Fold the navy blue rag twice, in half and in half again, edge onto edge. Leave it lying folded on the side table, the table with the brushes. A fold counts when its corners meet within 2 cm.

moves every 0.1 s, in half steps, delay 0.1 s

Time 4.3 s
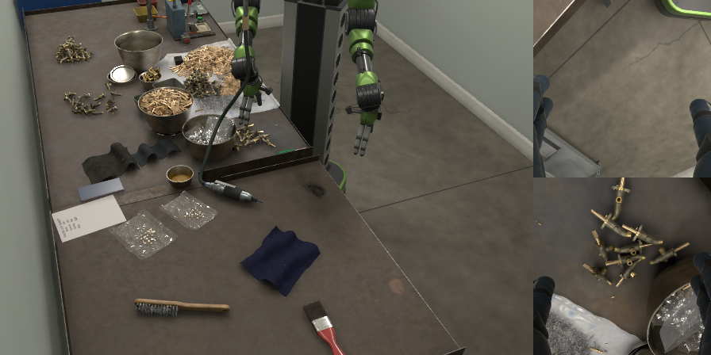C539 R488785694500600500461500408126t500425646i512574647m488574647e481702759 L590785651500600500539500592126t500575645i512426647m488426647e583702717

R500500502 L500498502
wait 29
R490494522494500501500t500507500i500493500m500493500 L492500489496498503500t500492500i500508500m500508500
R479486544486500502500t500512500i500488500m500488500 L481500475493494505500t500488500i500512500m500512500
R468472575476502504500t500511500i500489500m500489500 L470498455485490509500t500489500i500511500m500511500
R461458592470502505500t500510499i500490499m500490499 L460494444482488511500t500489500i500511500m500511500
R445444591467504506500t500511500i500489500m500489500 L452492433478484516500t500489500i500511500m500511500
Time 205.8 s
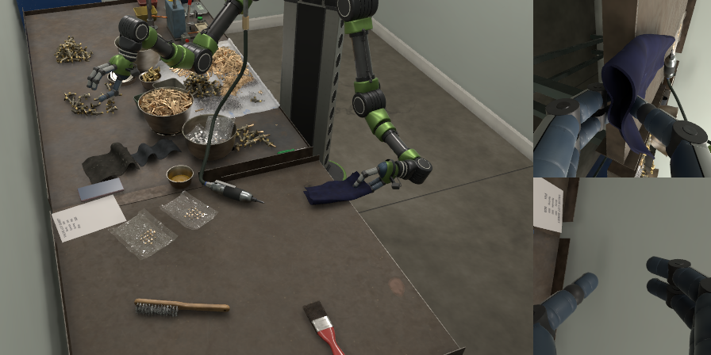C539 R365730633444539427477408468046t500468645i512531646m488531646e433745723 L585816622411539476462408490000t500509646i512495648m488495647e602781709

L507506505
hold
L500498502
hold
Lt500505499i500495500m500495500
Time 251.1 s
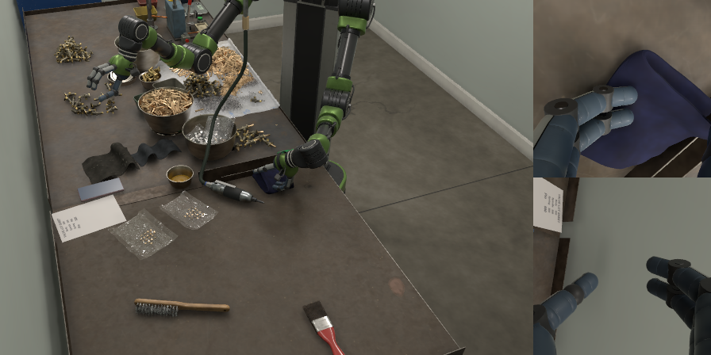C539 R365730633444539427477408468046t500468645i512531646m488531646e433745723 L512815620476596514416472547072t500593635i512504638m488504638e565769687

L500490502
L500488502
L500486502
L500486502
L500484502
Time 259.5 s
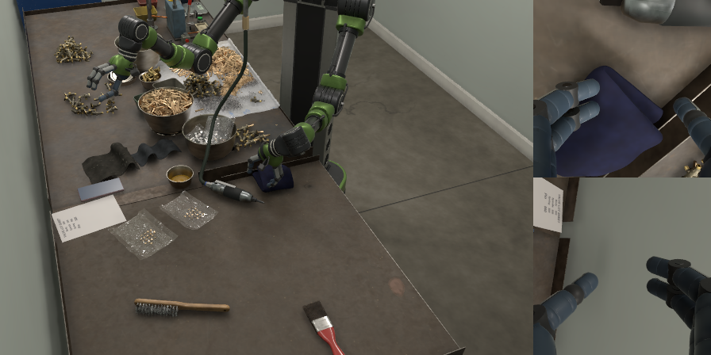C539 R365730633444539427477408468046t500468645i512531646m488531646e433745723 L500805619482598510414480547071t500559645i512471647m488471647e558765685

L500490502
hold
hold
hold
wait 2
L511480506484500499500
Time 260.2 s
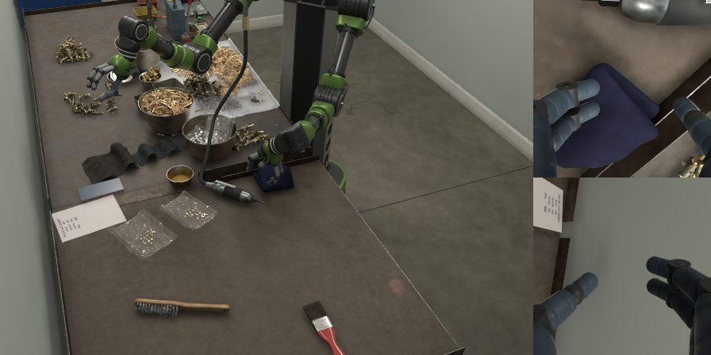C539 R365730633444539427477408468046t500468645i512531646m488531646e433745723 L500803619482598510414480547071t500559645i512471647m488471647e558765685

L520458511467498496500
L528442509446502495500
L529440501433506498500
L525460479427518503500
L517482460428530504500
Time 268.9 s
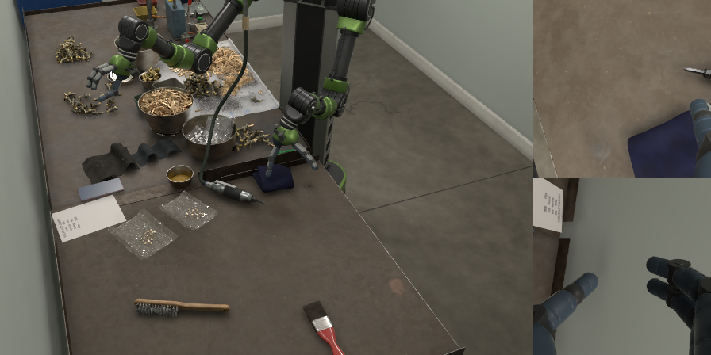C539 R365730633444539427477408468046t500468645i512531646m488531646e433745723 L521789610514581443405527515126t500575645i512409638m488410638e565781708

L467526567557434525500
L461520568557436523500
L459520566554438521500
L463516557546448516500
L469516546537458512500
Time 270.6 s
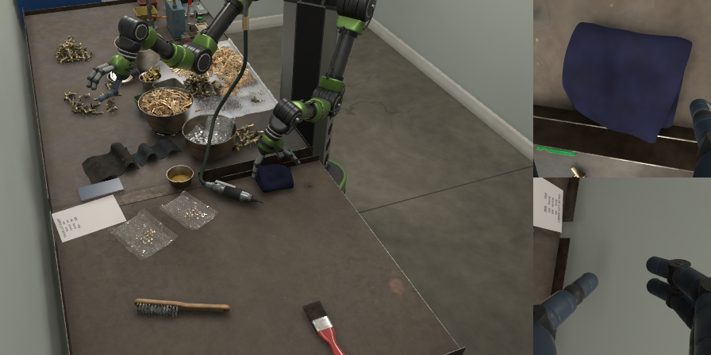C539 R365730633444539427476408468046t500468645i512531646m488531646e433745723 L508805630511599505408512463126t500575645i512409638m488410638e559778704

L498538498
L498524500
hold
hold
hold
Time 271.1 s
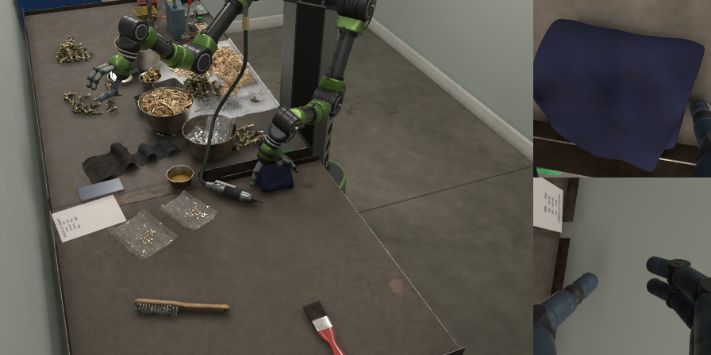C539 R365730633444539427477408468046t500468645i512531646m488531646e433745723 L508812629511599505408512463126t500575645i512409638m488410638e560778705

Lt500500499i500505503m500506504
Li500511506m500511506
Lt500499499i500507504m500509505
Lt500497500i500506503
Lt500495501i500504502m500504502
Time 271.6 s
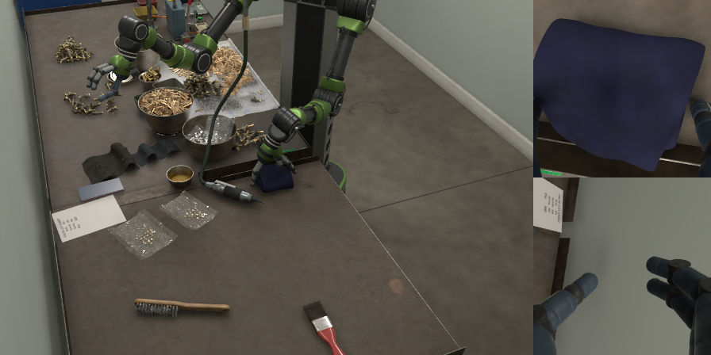C539 R365730633444539427477408468046t500468645i512531646m488531646e433745723 L508812629511599505408512463126t500574645i512417643m488419643e560779705

Lt500495501m500503501
Li500503501m500503501
Lm500502500
Li500502500m500503500
Li500502501m500503501
Li500503501m500504501
Li500503501m500504501
hold
Li500503501m500504501
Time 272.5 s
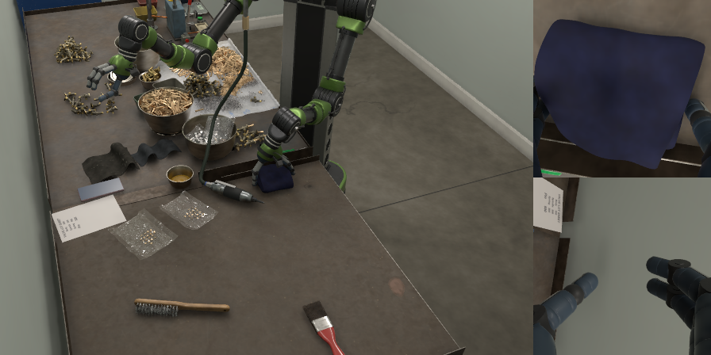C539 R365730633444539427477408468046t500468645i512531646m488531646e433745723 L508812629511599505408512463125t500569646i512425646m488428646e560779705

Lm500504501
Li500503500
Lm500503500
Li500502500m500503500
Li500504500m500503500
Lm500503500
Li500504500m500503500
Li500504500m500503500
Li500505501m500503500
Li500505500m500503500
Li500504500
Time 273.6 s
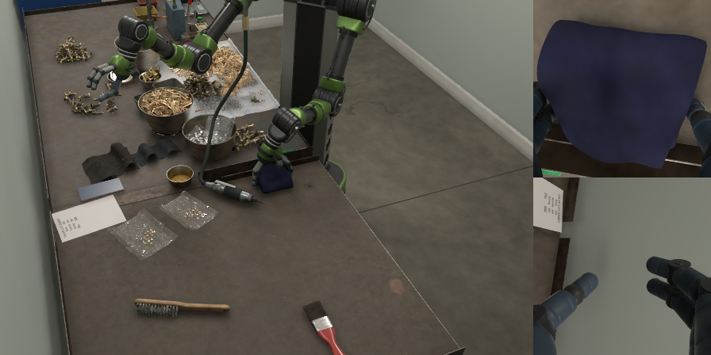C539 R365730633444539427477408468046t500468645i512531646m488531646e433745723 L508812629511599505408512463114t500569646i512437647m488439647e560779705

Li500503500
hold
Li500507500m500506500
Lm500507501
Li500506500m500507500
Li500504500m500505500
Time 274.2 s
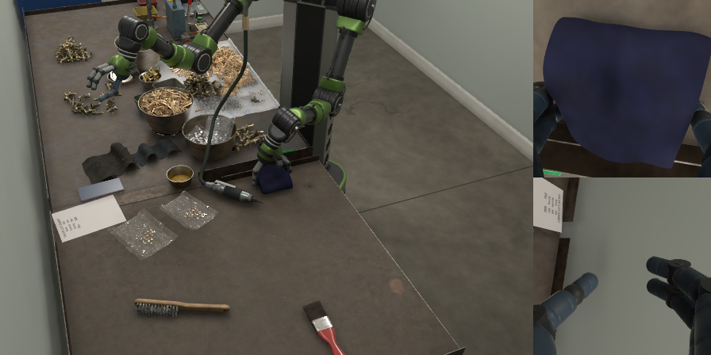C539 R365730633444539427477408468046t500468645i512531646m488531646e433745723 L508812629511599505408512463106t500569646i512445647m488445647e560779705

Li500503500m500504499
hold
Lm500502500
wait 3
Lt500501501i500497501m500494500
Lm500496501
Lt500502501i500497501m500496501
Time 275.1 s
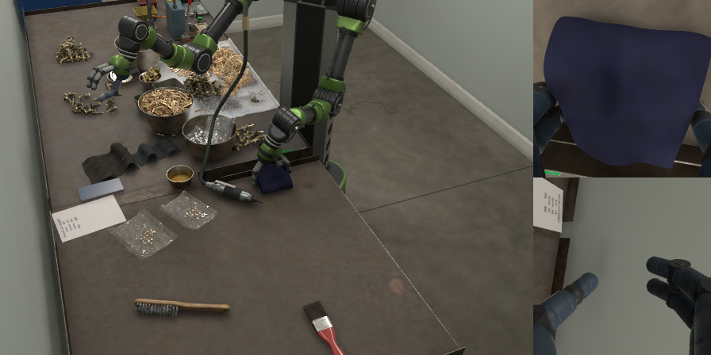C539 R365730633444539427477408468046t500468645i512531646m488531646e433745723 L508812629511599505408512463104t500569646i512448647m488450647e560779705

Lt500504499i500496500m500496500
Lt500506498i500496500m500496500
Lt500506498i500496500m500496500
Li500497500m500497500
Li500497500m500497500
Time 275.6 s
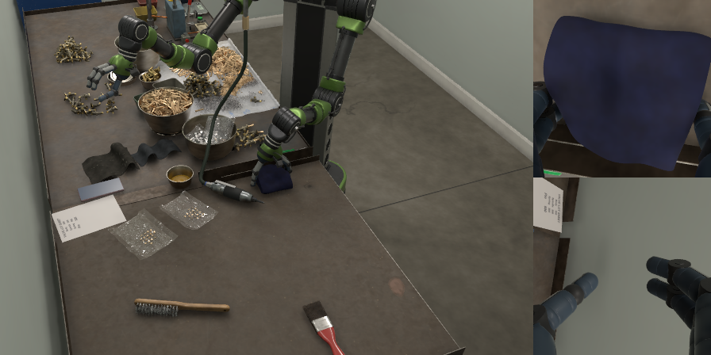C539 R365730633444539427477408468046t500468645i512531646m488531646e433745723 L508812629511599505408512463116t500576645i512442647m488443647e560779705

Li500497500m500497500
Li500497500m500497500
Li500497500m500497500
Li500497500m500497500
Li500497500m500497500
L502496500i500497500m500497500
L502476500i500497500m500497500
L502454502i500497500m500497500
L500432500500502500500i500497500m500497500
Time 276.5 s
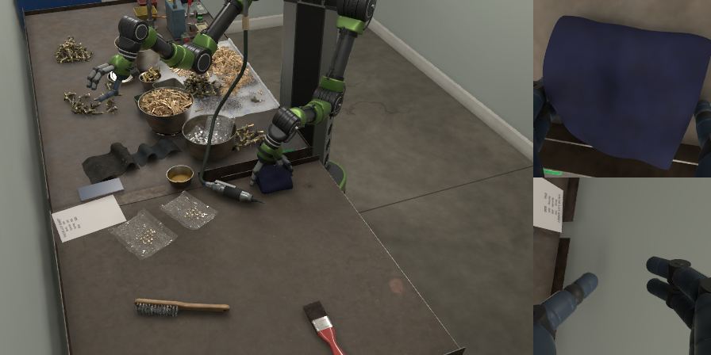C539 R365730633444539427477408468046t500468645i512531646m488531646e433745723 L508811629511599505408512463126t500578644i512433647m488434648e560778705

L500424498498506502500i500496499m500497499
L501436492498516511500i500496499m500496499
L504456485499528518500i500496499
L504474479500536522500i500497499
L504480477498540525500i500497499m500498500
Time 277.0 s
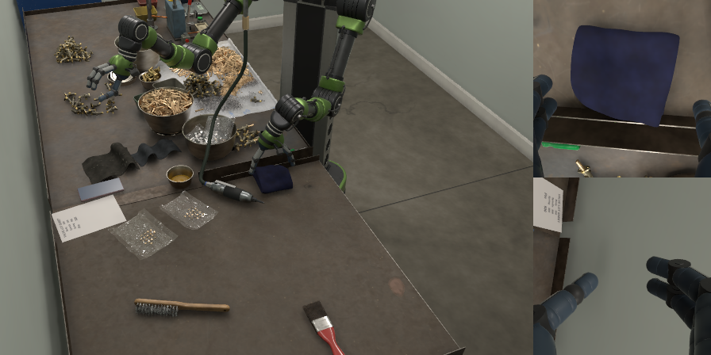C539 R365730633444539427476408469046t500468645i512531646m488531646e433745723 L507798628506600503405506471126t500578644i512427647m488429647e559776701

L504484479499540527500m500498500
L504484479499540527500i500498500m500497500
L504484477499540527500m500497499
L502484477498540525500
L502484479498536525500
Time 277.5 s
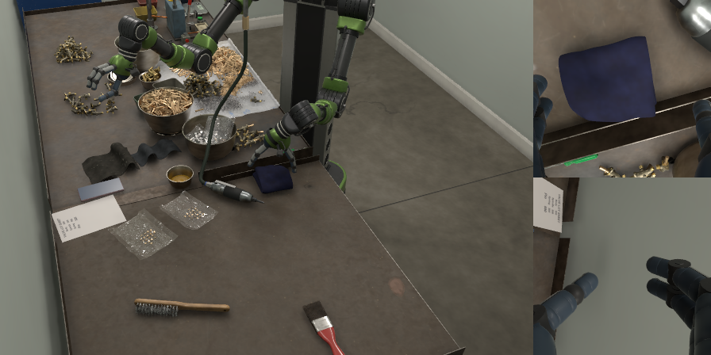C539 R365730633444539427477408468046t500468645i512531646m488531646e433745723 L507794623488599503401487501126t500578644i512424646m488425646e563774695

L503486481498532521500
L502490489498522514500
hold
hold
hold
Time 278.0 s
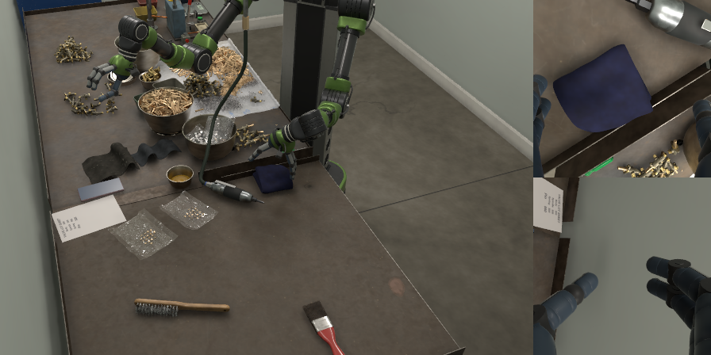C539 R365730633444539427477408468046t500468645i512531646m488531646e433745723 L507792619475597505406474522126t500578644i512424646m488424646e564771690

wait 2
Lt500499499i500499499m500502500
Lt500498500i500501500m500504501
Lt500497500i500502500m500504501
Lt500494501i500503501m500505501
Lt500494501i500503501
Lt500493501i500503501m500504501
Lt500493501m500504501
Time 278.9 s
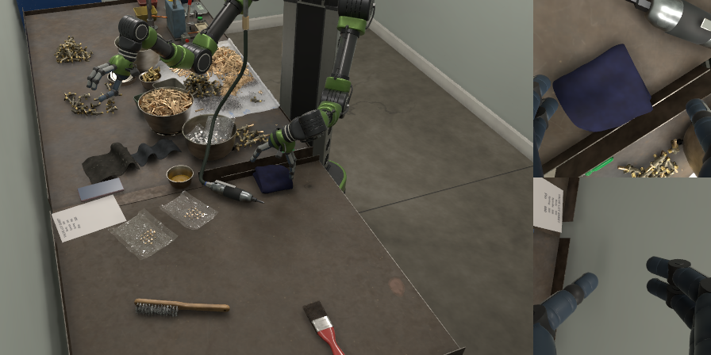C539 R365730633444539427477408468046t500468645i512531646m488531646e433745723 L507792619475597506406474522124t500570645i512427647m488431647e564771690

Lt500493500i500503500m500504500
Lt500493500
Lt500493500i500503500m500503500
Lt500492500i500504500m500504500
Li500504500m500505500
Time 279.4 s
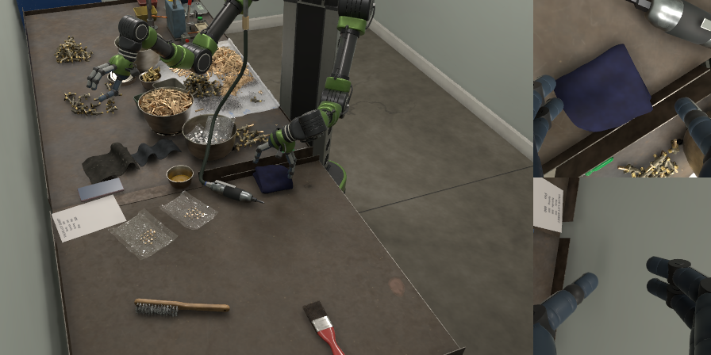C539 R365730633444539427477408468046t500468645i512531646m488531646e433745723 L507792619475597506406474522108t500559646i512431647m488436647e564771690

Lt500496500i500504500m500504500
L502498502i500505500m500504500
L505498503503506506500i500505500m500504500
L509498505504512513500i500505500m500504500
L513498504507518519500i500505500m500504500
L515498505508520523500i500505500m500504500
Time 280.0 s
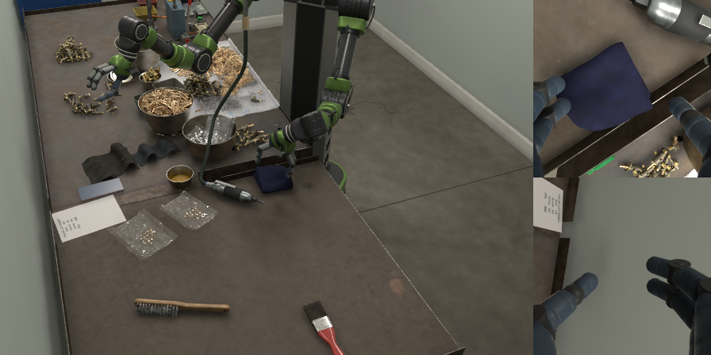C539 R365730633444539427477408468046t500468645i512531646m488531646e433745723 L508792620472596508407471525095t500554646i512440647m488443647e565770689

L513498506508520521500i500505500
L511498506505518519500i500504500
L505504507504512513500
L500512510
L496516513503500506500
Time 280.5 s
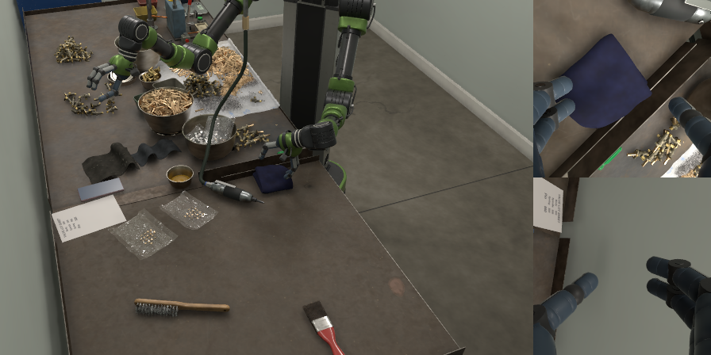C539 R365730633444539427477408468046t500468645i512531646m488531646e433745723 L510792621460590517417457535090t500554646i512446647m488447647e568769687

L494518513
L494518513501500504500
L494518513
L494518513500500502500
L492516514
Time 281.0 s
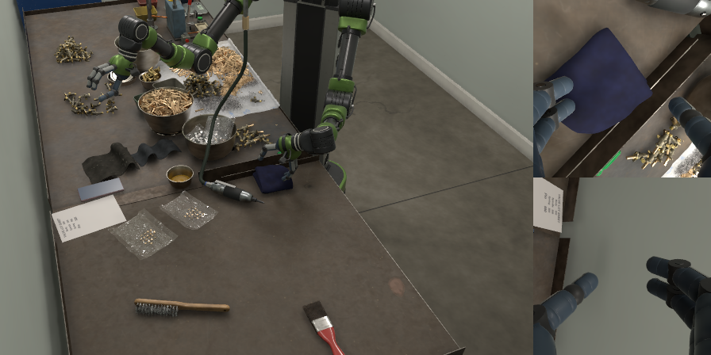C539 R365730633444539427477408468046t500468645i512531646m488531646e433745723 L508796623458589518418454535090t500554646i512447647m488447647e568771689

L490516514
L490514514
L490514514
L490514514
L491514516
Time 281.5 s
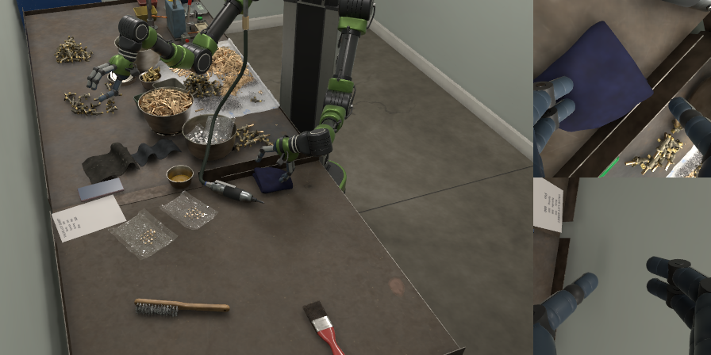C539 R365730633444539427477408468046t500468645i512531646m488531646e433745723 L506799626457588518419453535090t500554646i512447647m488447647e568773692

L493514516
L496508511
hold
hold
L500500502
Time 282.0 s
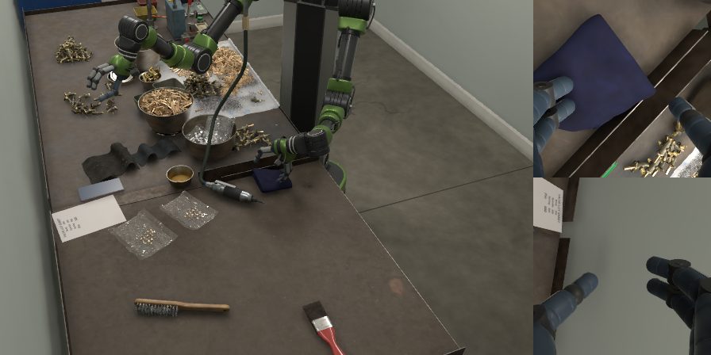C539 R365730633444539427477408468046t500468645i512531646m488531646e433745723 L504802628457589518419453535090t500554646i512447647m488447647e568774694

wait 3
L500498502
hold
hold
L497500505
L495500507
L492502510
L492504510
L492506510
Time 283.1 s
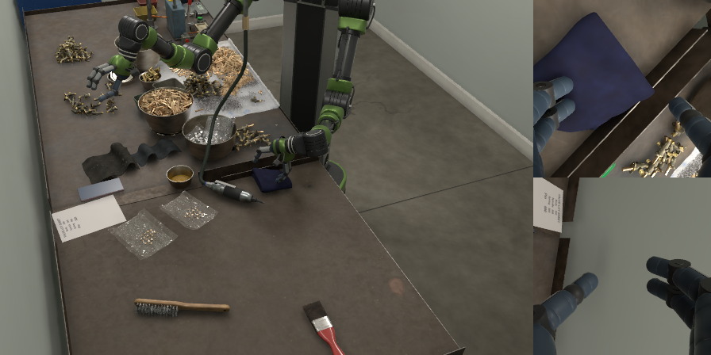C539 R365730633444539427477408468046t500468645i512531646m488531646e433745723 L503802629457589518418453535090t500554646i512447647m488447647e567774695

L493508507500500498500
L495508507499500496500
L495508507497500496500
hold
hold
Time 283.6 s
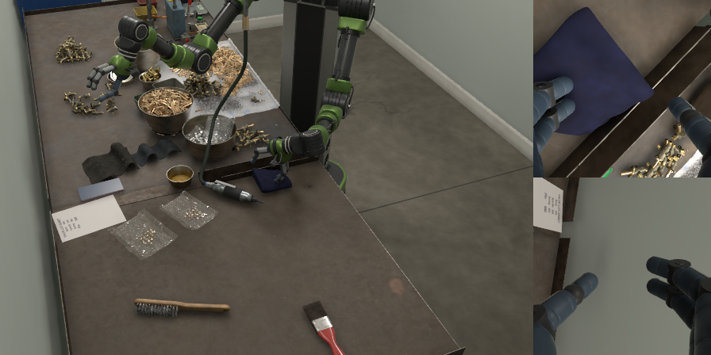C539 R365730633444539427477408468046t500468645i512531646m488531646e433745723 L502804630459589518418455535090t500554646i512447647m488447647e567775696

hold
L498500500500500498500
L494500499
L489500498
L487498498
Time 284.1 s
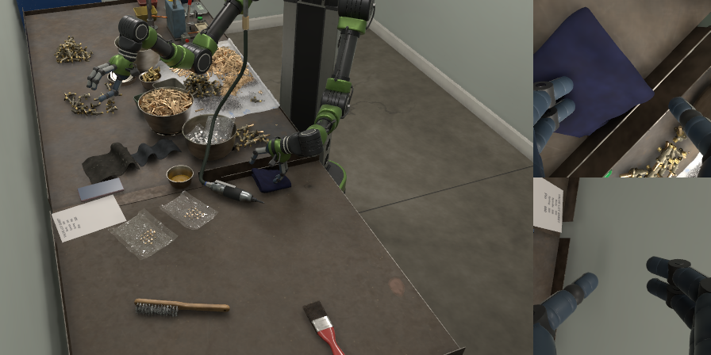C539 R365730633444539427477408468046t500468645i512531646m488531646e433745723 L501805630460590517417456535090t500554646i512447647m488447647e566775696

L489498498
L490500500
hold
hold
hold
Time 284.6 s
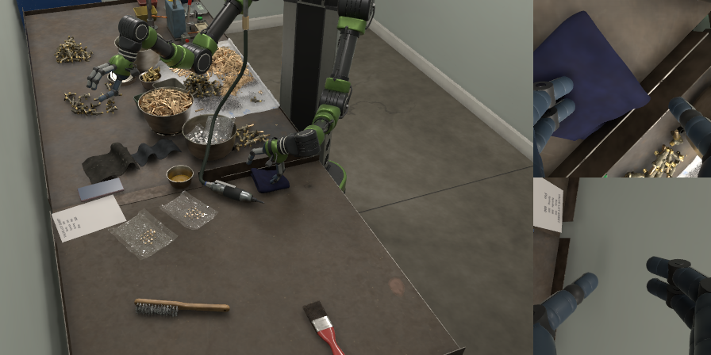C539 R365730633444539427477408468046t500468645i512531646m488531646e433745723 L498805630460590517417456535090t500554646i512447647m488447647e565774695

Lt500490500
Lt500484500
Lt500484500
Lt500487500
Lt500489500
Lt500490500
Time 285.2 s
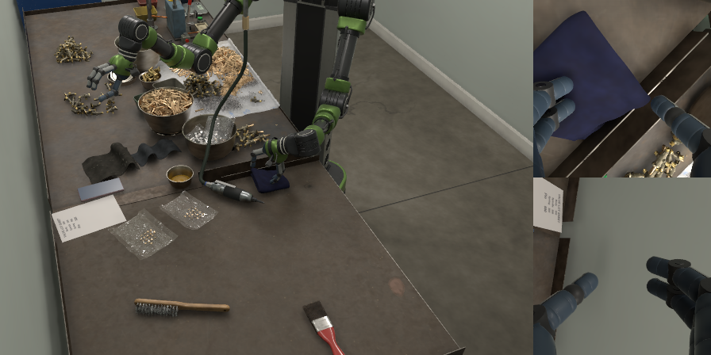C539 R365730633444539427477408468046t500468645i512531646m488531646e433745723 L498805630460590517417456535071t500535646i512447647m488447647e565774695

Lt500490500
Lt500492500
hold
hold
hold
L498504502497502494500
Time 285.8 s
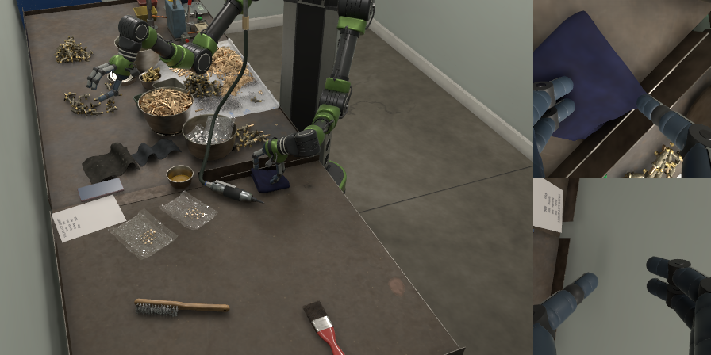C539 R365730633444539427477408468046t500468645i512531646m488531646e433745723 L498805630460590517417456535059t500523646i512447647m488447647e565774695

L496510503494502487500
L492514503493502483500
L492512503493500481500
L495512505493500481500
L495510505490500479500i500501500
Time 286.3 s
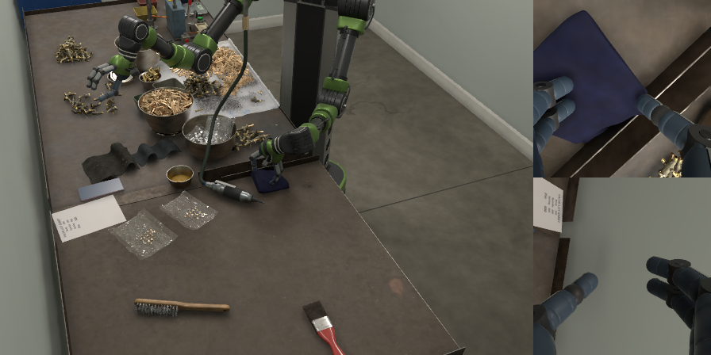C539 R365730633444539427477408468046t500468645i512531646m488531646e433745723 L497808630470594514413467537058t500522646i512447647m488447647e563774695

L495510505491500481500
L494510503491500481500
L494512503493500481500
L494512503493500481500
L497514505493500481500
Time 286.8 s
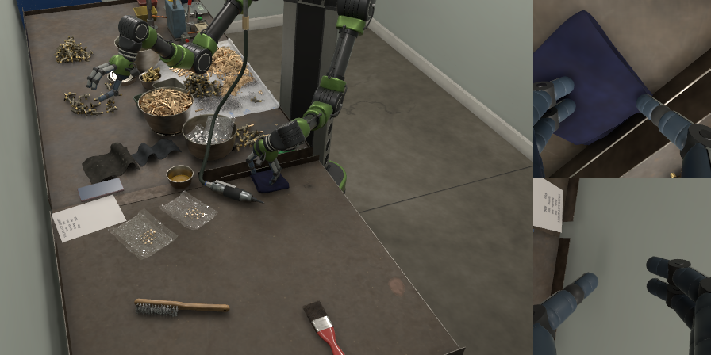C539 R365730633444539427477408469046t500468645i512531646m488531646e433745723 L496810630485599507410483539058t500522646i512447647m488447647e559773696

L497514505491500481500
L497516505491500481500
L498516502493500483500
L500512502496500489500
hold
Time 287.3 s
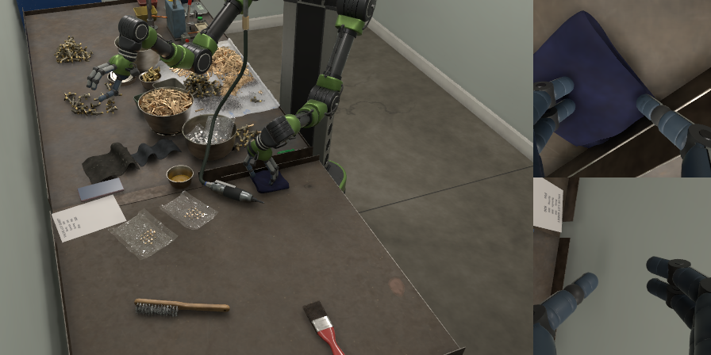C539 R365730633444539427477408469046t500468645i512531646m488531646e433745723 L495812631499600500408499539058t500522646i512447647m488447647e556773697

hold
L502506502
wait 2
Li500499501
Li500496501
Li500496500
Li500495500
Li500495500m500501500
Li500495500
Li500495500
Li500495500
Li500495500
Li500495500
Li500495500
Li500494500
hold
Li500502499m500503500
Li500502499
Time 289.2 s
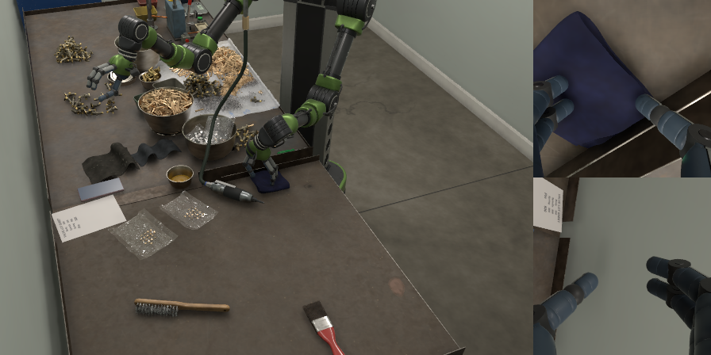C539 R365730633444539427476408469046t500468645i512531646m488531646e433745723 L495813631501600499408501540060t500521646i512442648m488446647e555772697

Li500502499
Li500504500
Li500505500
Li500505500
Li500505500
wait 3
L502508502
L502512502
L503514504
L503516504
hold
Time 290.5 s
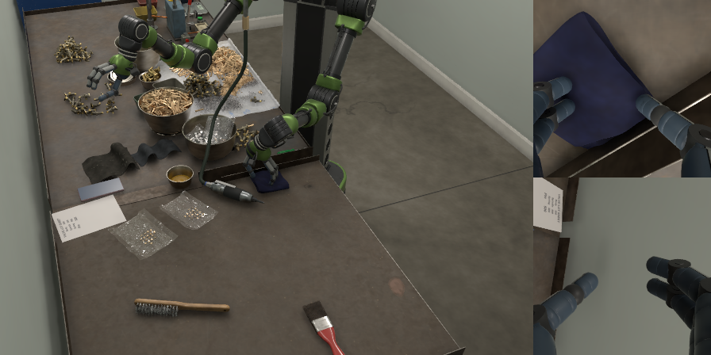C539 R365730633444539427477408469046t500468645i512531646m488531646e433745723 L495813631501600499408501539059t500522645i512446646m488447646e555772697

L502518502
hold
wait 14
L509512503504500510500
L511506502507500515500
L513502502510500523500
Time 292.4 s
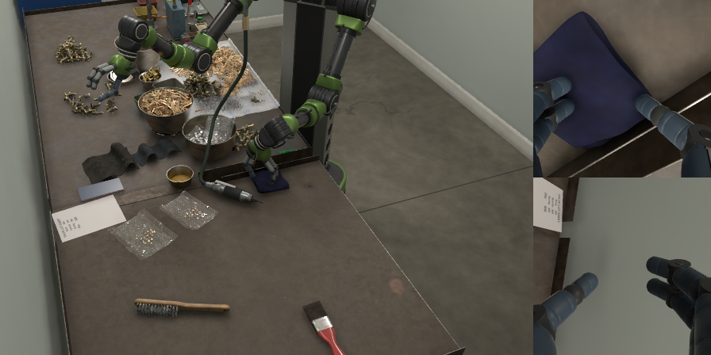C539 R365730633444539427476408469046t500468645i512531646m488531646e433745723 L495813631500600500408500539059t500522645i512446646m488447646e555772697

L513500502513500526500
L511498502513500528500
L511498502513500528500
L510500500513500528500
L510500500515500528500
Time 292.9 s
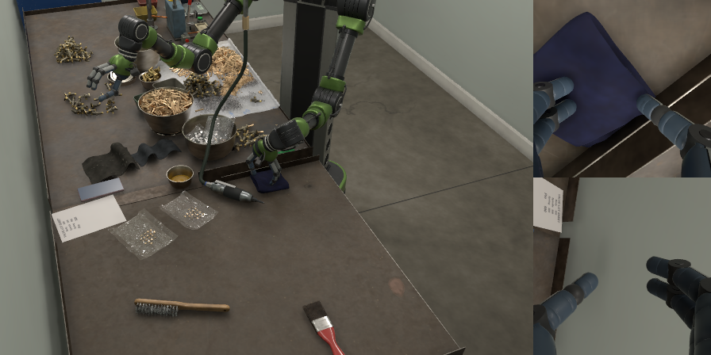C539 R365730633444539427477408469046t500468645i512531646m488531646e433745723 L497810630483598506410482539057t500522646i512447646m488449646e559774697

L510500500515500528500
L510500500515500528500
L510500500513500530500
L510502500513500530500
L511502502513500528500
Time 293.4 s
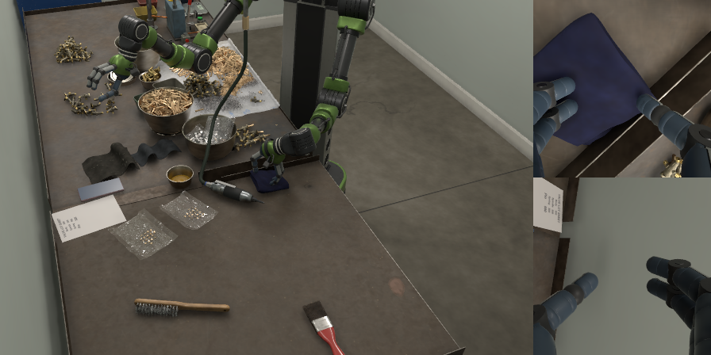C539 R365730633444539427477408469046t500468645i512531646m488531646e433745723 L498808630466593514415463537056t500522646i512449646m488450646e563774695

L507504503510500521500
hold
hold
hold
L500498502500500500500
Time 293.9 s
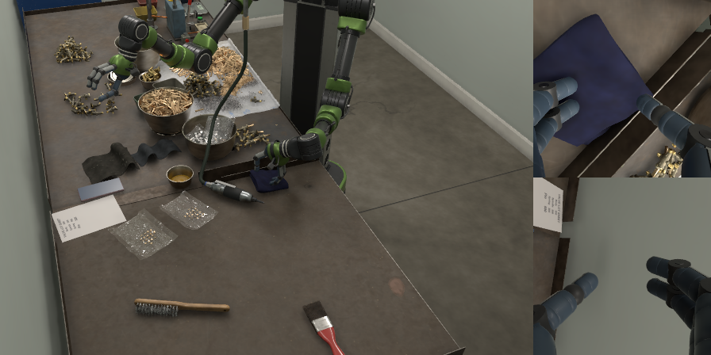C539 R365730633444539427477408469046t500468645i512531646m488531646e433745723 L499807629457589518419453535054t500522646i512451646m488451646e566774695

hold
L500500502
hold
hold
L502492502
L502482502
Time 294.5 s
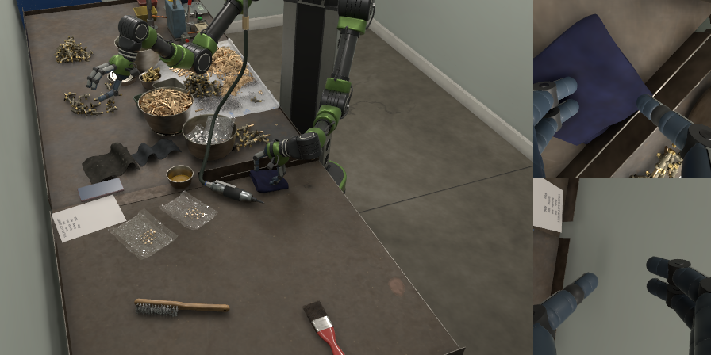C539 R365730633444539427477408469046t500468645i512531646m488531646e433745723 L499807629458589517418454535055t500522646i512450647m488451647e566774695

L502472502
L502468502
L502466502
L502466502
L500466500
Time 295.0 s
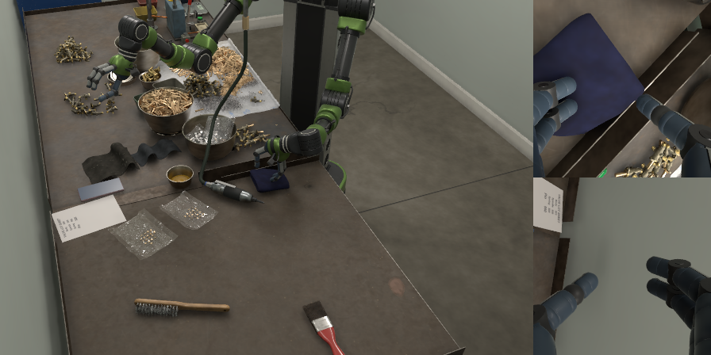C539 R365730633444539427477408468046t500468645i512531646m488531646e433745723 L499802629457589518419454535056t500522646i512449647m488449647e566774694

L500468500
L500468502
L502468502
L502478502
hold
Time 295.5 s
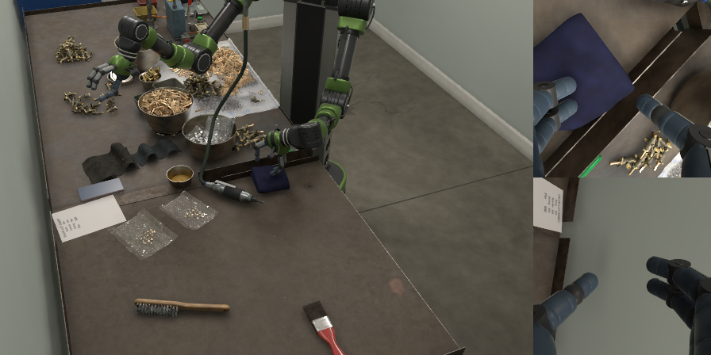C539 R365730633444539427477408468046t500468645i512531646m488531646e433745723 L499795629457589518419454535056t500522646i512449647m488449647e565773693

hold
hold
hold
hold
L502492489483500505500
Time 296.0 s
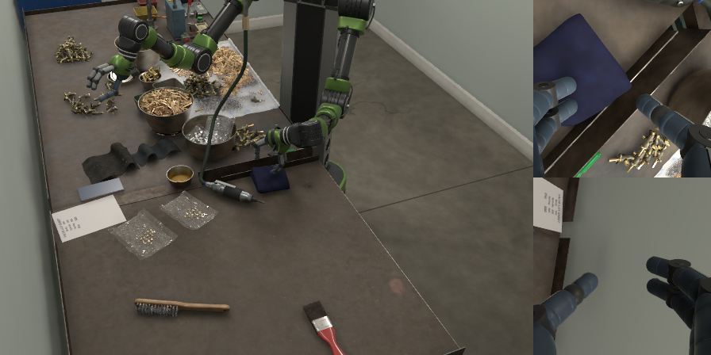C539 R365730633444539427477408468046t500468645i512531646m488531646e433745723 L499794629457589518419454535056t500522646i512449647m488449647e565773693

L504488475465502510500
L505486457444504514500
L505488444429504514500
L507488438419506514500
L511486437415508511500
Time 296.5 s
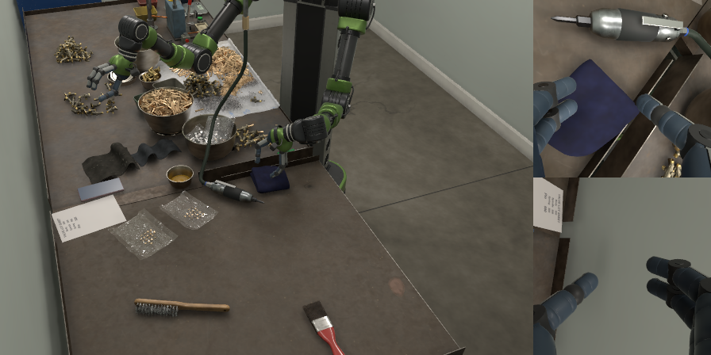C539 R365730633444539427477408468046t500468645i512531646m488531646e433745723 L499791620450586488423462552056t500522646i512449647m488449647e567775696

L516482440414510507500
L519476444413510503500
L522472451413512499500
L521468460412512497500
L523464470413514493500
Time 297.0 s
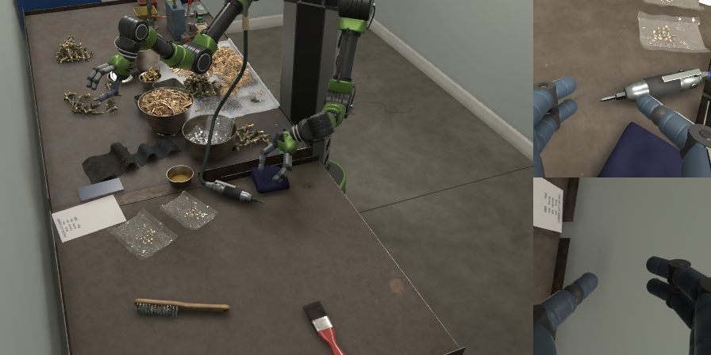C539 R365730633444539427477408468046t500468645i512531646m488531646e433745723 L503786606444560443429501571056t500522646i512449647m488449647e570780704

L525462479415514488500
L525460490416514484500
L524460496415516480500
L521464504417516478500
L520466513416516474500
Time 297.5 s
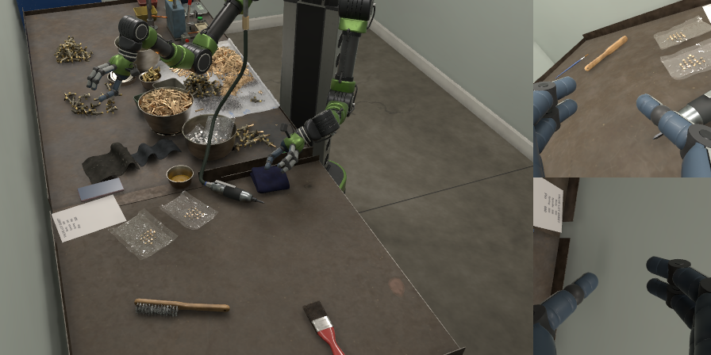C539 R365730633444539427477408468046t500468645i512531646m488531646e433745723 L508777602440521423441553561056t500522646i512449647m488449647e574784712

L518470523420518471500
L517474529419518467500
L516480536423518465500
L515488540424518460500
L514494544426518458500
